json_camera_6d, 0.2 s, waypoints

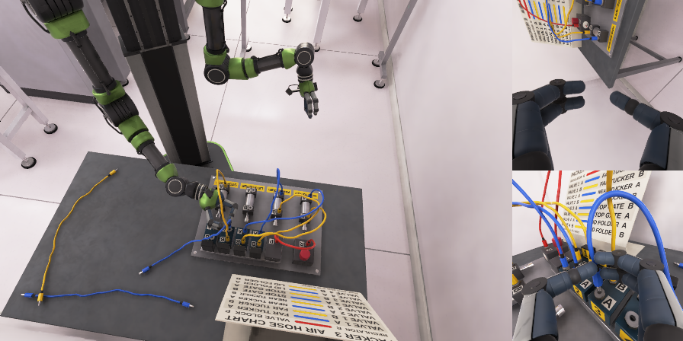R -92 187 991, 59 74 -33, -81 49 -33, 0, tips 0 -9 127, 12 4 132, -12 9 130. L 220 -212 1147, 17 98 -3, 0 3 100, 31, tips 0 24 129, 12 -24 130, -12 -24 130. Base. Camera 1073, 2 -51 -86
{"right": {"position": [-0.092, 0.187, 0.991], "rotation": [0.076, -0.460, -0.885, -0.807, 0.493, -0.326], "gripper": 0.000, "thumb": [0.000, -0.009, 0.127], "index": [0.012, 0.004, 0.132], "middle": [-0.012, 0.009, 0.130]}, "left": {"position": [0.220, -0.212, 1.147], "rotation": [-0.985, 0.173, -0.003, 0.003, 0.031, 1.000], "gripper": 0.031, "thumb": [0.000, 0.024, 0.129], "index": [0.012, -0.024, 0.130], "middle": [-0.012, -0.024, 0.130]}, "base": [0.000, 0.000, 0.000]}

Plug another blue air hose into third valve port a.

{"right": {"position": [-0.090, 0.196, 0.997], "rotation": [0.068, -0.461, -0.885, -0.809, 0.493, -0.319], "gripper": 0.000, "thumb": [0.000, 0.003, 0.118], "index": [0.012, -0.008, 0.123], "middle": [-0.012, -0.002, 0.123]}, "left": {"position": [0.220, -0.212, 1.147], "rotation": [-0.985, 0.173, -0.004, 0.001, 0.027, 1.000], "gripper": 0.031, "thumb": [0.000, 0.024, 0.130], "index": [0.012, -0.024, 0.130], "middle": [-0.012, -0.024, 0.130]}, "base": [0.000, 0.000, 0.000]}
